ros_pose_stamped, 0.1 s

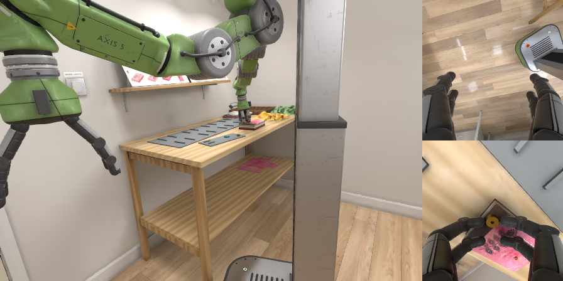R 226 -715 41, -9 -4 -99, 40 -92 0, 24, tips 18 -20 131, 18 20 131, -18 20 131, -18 -20 131. L 291 509 195, 0 0 -100, -56 -83 0, 126, tips 18 74 147, 18 -74 147, -18 -74 147, -18 74 147. Base. Camera -43 743 324, 32 -91 -25, -95 -31 -7
right_pose: {position: {x: 0.2262, y: -0.7155, z: 0.0407}, orientation: {x: 0.978, y: 0.202, z: -0.049, w: 0.011}}
right_gripper: {position: 0.0243}
right_thumb: {thumb_x: 0.0184, thumb_y: -0.0200, thumb_z: 0.1308}
right_index: {index_x: 0.0184, index_y: 0.0202, index_z: 0.1310}
right_middle: {middle_x: -0.0184, middle_y: 0.0199, middle_z: 0.1308}
right_ring: {ring_x: -0.0184, ring_y: -0.0203, ring_z: 0.1308}
left_pose: {position: {x: 0.2907, y: 0.5088, z: 0.1947}, orientation: {x: -0.955, y: 0.295, z: 0.000, w: 0.000}}
left_gripper: {position: 0.1261}
left_thumb: {thumb_x: 0.0184, thumb_y: 0.0740, thumb_z: 0.1466}
left_index: {index_x: 0.0184, index_y: -0.0741, index_z: 0.1465}
left_middle: {middle_x: -0.0184, middle_y: -0.0741, middle_z: 0.1465}
left_ring: {ring_x: -0.0184, ring_y: 0.0741, ring_z: 0.1465}
base: {forward: 0.0000, left: 0.0000, turn_left: 0.000}

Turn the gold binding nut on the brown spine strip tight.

right_pose: {position: {x: 0.2312, y: -0.7221, z: 0.0407}, orientation: {x: 0.900, y: 0.433, z: -0.046, w: 0.021}}
right_gripper: {position: 0.0242}
right_index: {index_x: 0.0184, index_y: 0.0205, index_z: 0.1309}
right_middle: {middle_x: -0.0184, middle_y: 0.0201, middle_z: 0.1309}
right_ring: {ring_x: -0.0184, ring_y: -0.0200, ring_z: 0.1309}
left_pose: {position: {x: 0.2906, y: 0.5088, z: 0.1947}, orientation: {x: -0.955, y: 0.295, z: 0.000, w: 0.000}}
base: {forward: -0.0001, left: -0.0001, turn_left: 0.000}
